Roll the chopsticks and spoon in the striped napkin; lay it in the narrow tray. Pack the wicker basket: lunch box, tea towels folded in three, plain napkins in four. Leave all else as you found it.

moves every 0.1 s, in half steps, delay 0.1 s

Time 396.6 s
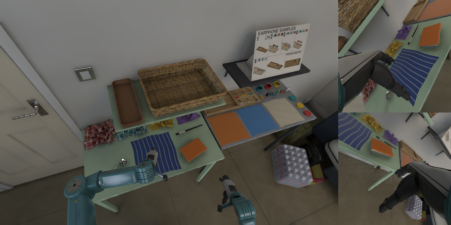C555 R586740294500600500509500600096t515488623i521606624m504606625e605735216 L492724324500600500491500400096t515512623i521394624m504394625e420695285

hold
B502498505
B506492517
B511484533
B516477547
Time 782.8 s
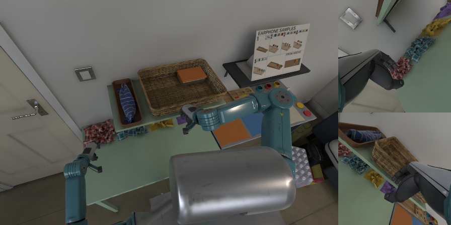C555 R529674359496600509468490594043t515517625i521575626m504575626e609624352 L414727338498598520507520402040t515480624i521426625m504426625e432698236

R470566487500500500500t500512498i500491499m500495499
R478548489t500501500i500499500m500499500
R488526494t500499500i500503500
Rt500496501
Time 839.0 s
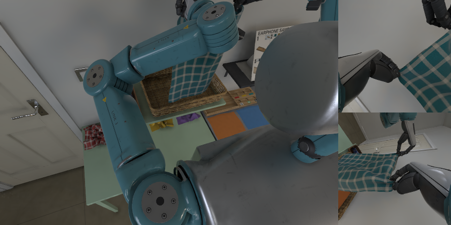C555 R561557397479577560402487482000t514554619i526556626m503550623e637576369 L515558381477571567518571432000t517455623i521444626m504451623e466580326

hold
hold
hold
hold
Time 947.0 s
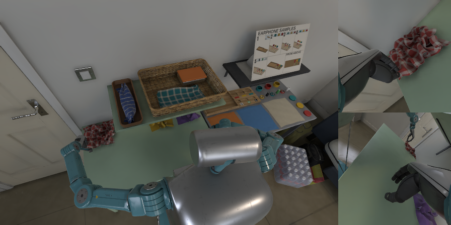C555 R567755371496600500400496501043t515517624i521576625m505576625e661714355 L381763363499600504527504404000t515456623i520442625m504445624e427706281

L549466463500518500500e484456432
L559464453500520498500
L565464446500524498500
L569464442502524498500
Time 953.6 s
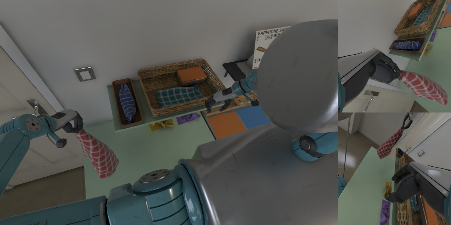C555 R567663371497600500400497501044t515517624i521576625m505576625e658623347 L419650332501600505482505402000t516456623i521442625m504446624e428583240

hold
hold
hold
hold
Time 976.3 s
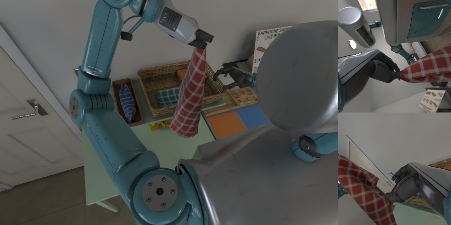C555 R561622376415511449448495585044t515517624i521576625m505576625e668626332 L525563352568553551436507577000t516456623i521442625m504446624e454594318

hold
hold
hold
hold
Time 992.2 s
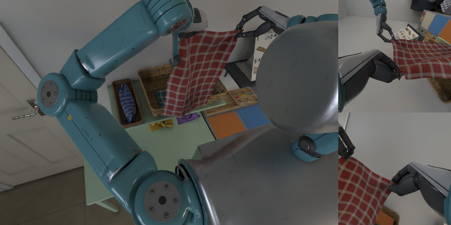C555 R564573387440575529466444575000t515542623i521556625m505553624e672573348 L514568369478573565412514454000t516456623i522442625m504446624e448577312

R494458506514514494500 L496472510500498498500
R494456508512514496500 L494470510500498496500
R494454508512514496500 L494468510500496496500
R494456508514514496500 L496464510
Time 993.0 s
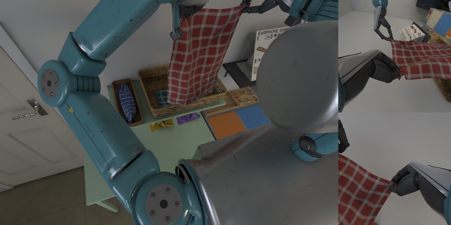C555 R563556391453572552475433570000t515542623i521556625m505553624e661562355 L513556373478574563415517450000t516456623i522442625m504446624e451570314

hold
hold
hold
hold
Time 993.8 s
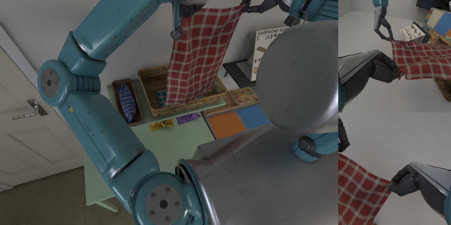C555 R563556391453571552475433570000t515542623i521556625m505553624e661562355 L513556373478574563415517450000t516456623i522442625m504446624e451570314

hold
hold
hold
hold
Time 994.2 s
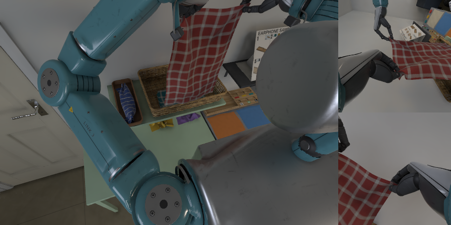C555 R563556391453571552475433570000t515542623i521556625m505553624e661562355 L513556373478574563415517450000t516456623i522442625m504446624e451570314

hold
hold
hold
hold
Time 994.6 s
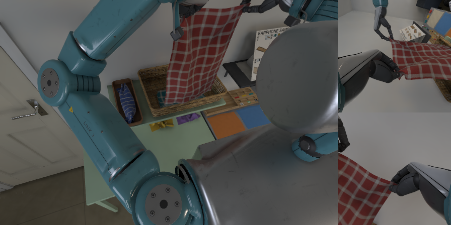C555 R563556391453571552475433570000t515542623i521556625m505553624e661562355 L513556373478574563415517450000t516456623i522442625m504446624e451570314

hold
hold
hold
hold
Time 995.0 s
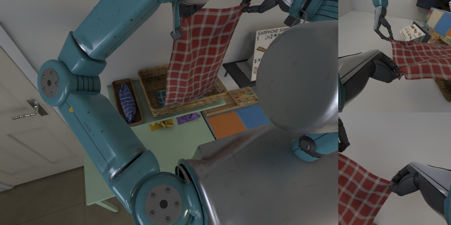C555 R563556391453571552475433570000t515542623i521556625m505553624e661562355 L513556373478574563415517450000t516456623i522442625m504446624e451570314

hold
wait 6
R500502510498502500500 L498502510498500498500
R499504522498502498500 L497504522498498498500
R497506534498502496500e494498504 L493506534498496498500
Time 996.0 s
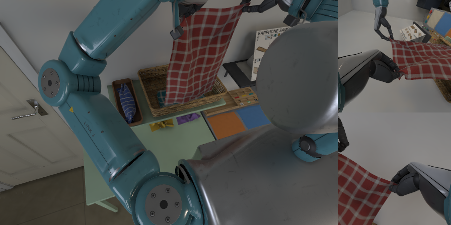C555 R563556392453572552476434571000t515542623i521556625m505553624e661562355 L513556374479575563415518450000t516456623i522442625m504446624e451570314

R495506540496502496500e492494504 L493508540496496496500
R495508540496502496500 L493508542496496494500
R497510538496502496500 L493508540496498496500
R499510530496502498500 L495510530496498496500
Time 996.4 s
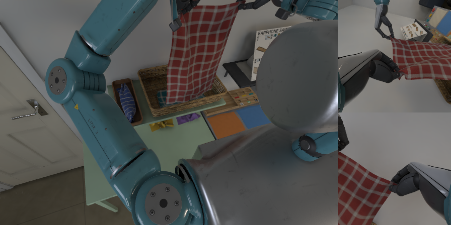C555 R562558400456575550475436573000t515542623i521556625m505553624e659562356 L511558383479577560417519447000t516456623i522442625m504446624e453571317

R498512520496500498500 L496512520496498496500
R500516508496500498500 L498516510498498496500
R500522500496500498500 L500522502496500498500
R502528496494500498500 L500530496494500498500
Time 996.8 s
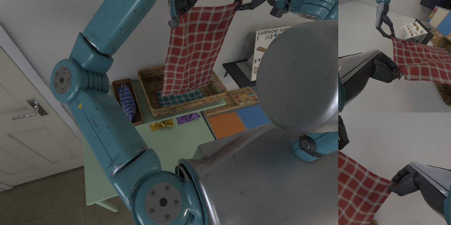C555 R562561404458577548474439575000t515542623i521556625m505553624e658563357 L511561386480579558418519446000t516456623i522442625m504446624e455573318

R502534494494500498500 L502534494494500498500
R502538494494500498500 L502538496494500498500
R504540492494500498500 L502540496494500498500
R504540492494500498500 L502540496494500498500
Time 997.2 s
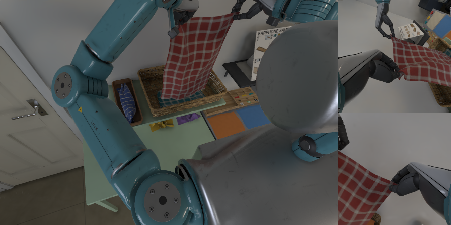C555 R562569402459580544473443577000t515542623i521556625m505553624e659565357 L511569385481582554418518445000t516456623i522442625m504446624e453577317

R502536494494500498500 L502538496494500498500e490514492
R502534494494500498500 L500534496496500498500e490512492
R502532494496500498500 L500532496496500498500e492514494
R502532496496500498500 L500530498494500498500e496520496
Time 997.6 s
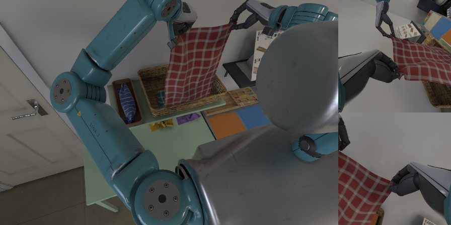C555 R563576401460582541473446580000t515542623i521556625m505553624e660568357 L511577384482584551419517444000t516456623i522442625m504446624e451580316

R502530498496500498500 L500528500
R500524504496500498500 L500524504496500498500
R496522510496500498500 L498522508
R492522516496500498500 L494522514496500500500
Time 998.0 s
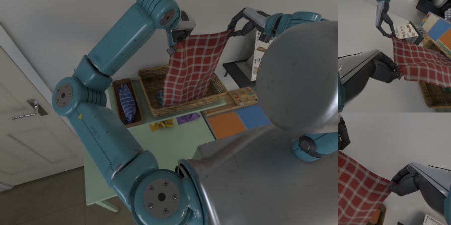C555 R563582401461583539472449581000t515542623i521556625m505553624e661570357 L511582385484586548419516444000t516456623i522442625m504446624e451584316

R493520522e492502506 L492520520
R493520526498500500500e490502506 L493520522498500498500
R491520528498500500500e490504508 L493522524498500498500
R491526526496500498500 L491526524
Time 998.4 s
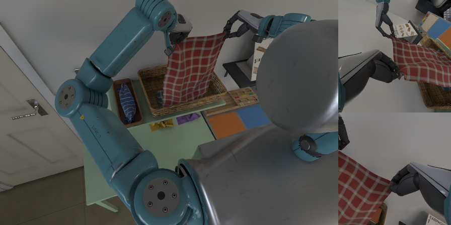C555 R561587406461584537472451582000t515542623i521556625m505553624e659571359 L510587389484587546419515444000t516456623i522442625m504446624e451586316

R489528528 L489528526498500500500
R489532532498500500500 L489532530496500498500
R489536536498500500500 L489536534
R487540540498500498500 L487538536498500500500
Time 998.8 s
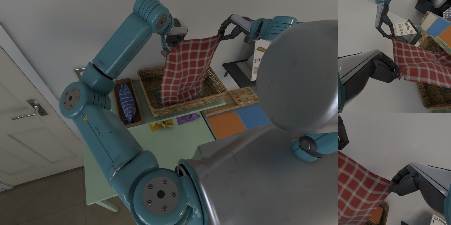C555 R559593412462586535471453583000t515542623i521556625m505553624e657573361 L508593395485588544419514443000t516456623i522442625m504446624e452589317

R487540540498500498500 L487540538498500500500
R485542540498500500500 L487542540498500498500
R487542540498500500500 L485542540
R487542540498500500500 L485542538498500500500
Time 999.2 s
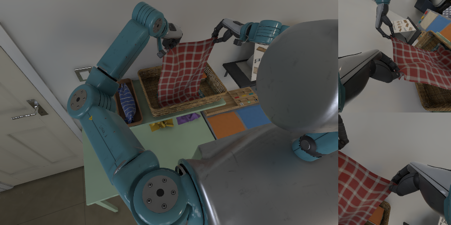C555 R556602421463587533471455584000t515542623i521556625m505553624e653577364 L505602403486589543419514443000t516456623i522442625m504446624e455593318

R487540538498500500500e476510513 L487540538498500500500
R487538536498500500500 L487538536498498498500
R489532534 L489534532
R489530530498500498500 L491530528498500500500
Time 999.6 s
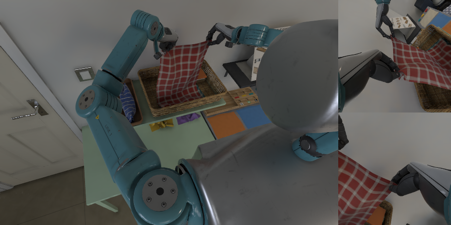C555 R553611429463587532470457585000t515542623i521556625m505553624e648580367 L502611411486590541419514442000t516456623i522442625m504446624e458596320

R493524526 L493524524
R494518518 L494518520
R496514512 L494514514
R496508506
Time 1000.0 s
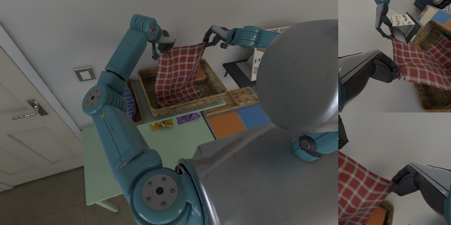C555 R551616434464588531470458585000t515542623i521556625m505553624e644582369 L501616416486591540419513443000t516456623i522442625m504446624e461597322

hold
L500500500
hold
hold
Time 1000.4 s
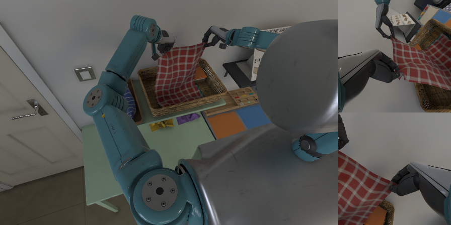C555 R551616434464588531470457585000t515542623i521556625m505553624e643583369 L500616416486590540419513443000t516456623i522442625m504446624e462597322

hold
hold
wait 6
R500508494498500500500 L500506494498500500500
R500516490 L500514488
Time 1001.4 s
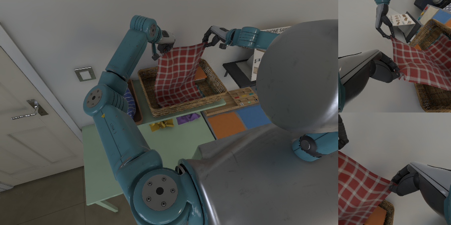C555 R551616434464588531470457585000t515542623i521556625m505553624e643583369 L500616416486590540419513443000t516456623i522442625m504446624e462598322

R500522484498500500500 L500522484498500498500
R500526480496500498500 L500526482496500498500
R501532478496500498500 L499526478496500498500
R503534476496500498500 L501528476496500498500
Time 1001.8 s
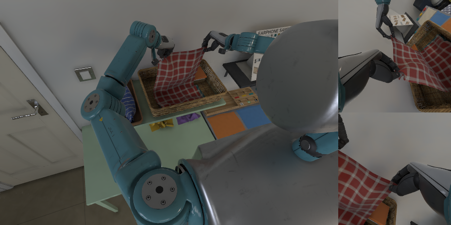C555 R551621431465589529470460586000t515542623i521556625m505553624e644585369 L500621413487591538419512442000t516456623i522442625m504446624e460600320

R505534474496500498500 L505532474496500498500
R507536472496500498500e510506496 L507534470494500498500
R509540466494500498500 L509538466494500498500
R509542460492500498500 L509542462494500498500
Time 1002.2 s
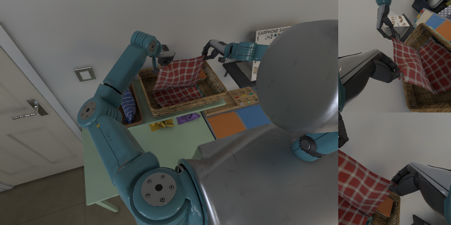C555 R552629425465590527469462587000t515542623i521556625m505553624e646588368 L502628406488593535419512442000t516456623i522442625m504446624e457605317

R511546458492500498500 L511544458492500498500
R513546456492500498500 L511546456492500498500
R513546456492500496500 L513548456492500496500
R513546456492500496500 L513548456492500496500e483520472
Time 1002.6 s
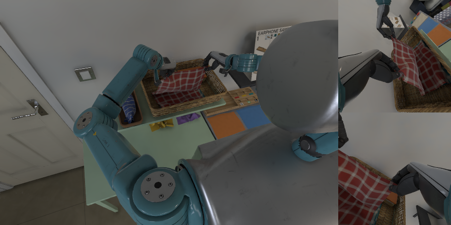C555 R555639415467592521469468590000t515542623i521555625m505553624e649591366 L504638397489595531420510441000t516456623i522442625m504446624e454611312

R513544458492500496500 L513544458492500498500
R511542460494500498500 L511540460494500498500
R509536464494500498500 L509536464494500498500
R509530470494500498500 L509532470494500498500
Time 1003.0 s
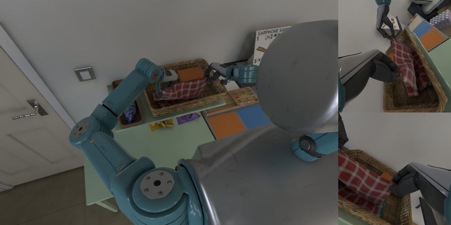C555 R557648406469593517469473591000t515542623i521555625m505553624e652595364 L507647388491596526420508441000t516456623i522442625m504446624e451615306

R507524478 L507524478494500498500
R506518484498500498500 L504518484
L502510492
R500502496
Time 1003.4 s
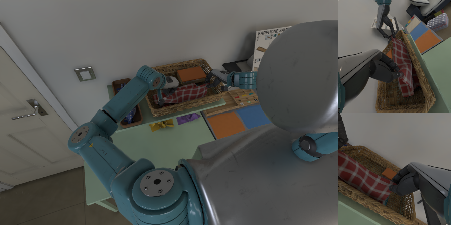C555 R559653402470594515468476592000t515542623i521555625m505553624e653598363 L508652384492597523420507440000t516456623i522442625m504446624e450618303

hold
R500500500
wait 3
R498506504e498498502 L498506502500502500500
R496512508e494500504 L496514504500504500500
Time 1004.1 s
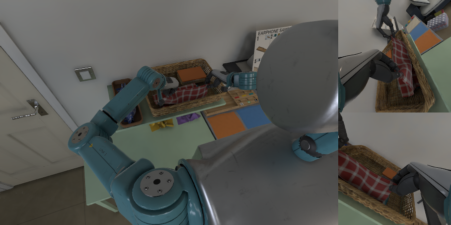C555 R559653401470594515468476592000t515542623i521555625m505553624e653598363 L508652384492597523420507440000t516456623i522442625m504446624e450618303

R494518512e490506504 L494522508500506500500
R492524514e488510504 L494526510500506502500
R492526516e488510504 L494526512500504502500
R492526516 L494528514
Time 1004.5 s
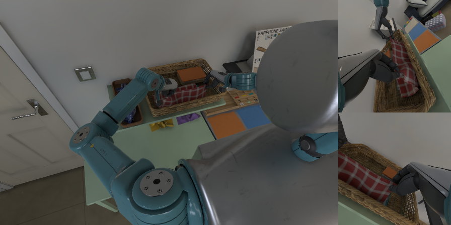C555 R558656404470594515468476592000t515542623i521555625m505553624e651599364 L507656385492597523418507444000t516456623i522442625m504446624e451619303

R492526518 L492528518500502500500
R493526522 L492528520
R491528530 L491530524
R489532534 L489532530
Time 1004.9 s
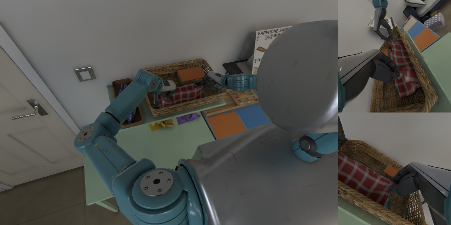C555 R556662408470594514468476592000t515542623i521555625m505553624e648602365 L506662389492597523417507445000t516456623i522442625m504446624e453620305

R487532536 L489532534498500500500
R487532538498500500500 L489534536
R487532538 L487534536
R487532538 L487532536
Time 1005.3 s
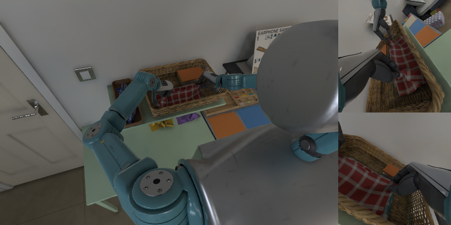C555 R553669416470594514468476592000t515542623i521555625m505553624e642605366 L503669396492597522417506445000t516456623i522442625m504446624e458622308

R487530536e466508509 L487530536
R489528536 L489528534
R489524532500500500500 L489526530500500500500
R491522526 L491522526
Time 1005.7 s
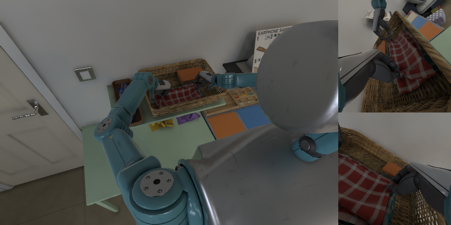C555 R551675424470594513468477592000t515542623i521555625m505553624e635607368 L501675403493597522417506445000t516456623i522442625m504446624e465622313

R492516520 L492516520
R496510514 L494510514
R498506508 L498504508
hold
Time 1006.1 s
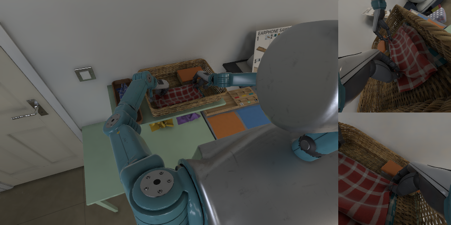C555 R549679428470595513468477592000t515542623i521555625m505553624e630609368 L499679408493597522417506445000t516456623i522442625m504446624e470621317

hold
hold
hold
L500504500496492500500
R498502500 L500508502494484500500
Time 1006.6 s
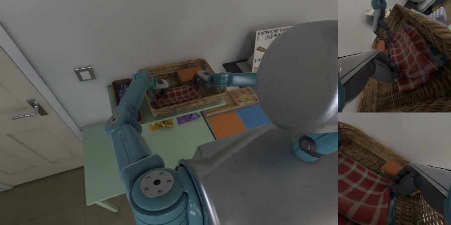C555 R549679428470594513468477592000t515542623i521555625m505553624e630609368 L499679408492597522417506445000t516456623i522442625m504446624e471621318

R498504500502500502500 L502508502494482502500
R498504500 L500506502496484502500
R500502500502500500500t502509497i500493498m500499500 L498504500498490500500t501490496i499511496m500502499
Rt501500499i500498499m499503501 L496502498t500501500i499504499m500498501
